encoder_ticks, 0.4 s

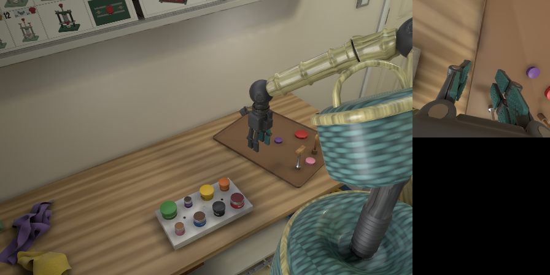R joints 133 28 40 108 -57 -58 33, 708 -124 102, 0 1 -100, 35 -94 -1, 50. Torso joints 519. Camera -194 346 949, 75 -21 -63, -32 -94 -7
3563,2364,2501,3277,1402,1390,2423,50,519

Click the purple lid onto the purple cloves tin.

3533,2418,2469,3212,1380,1373,2329,49,517
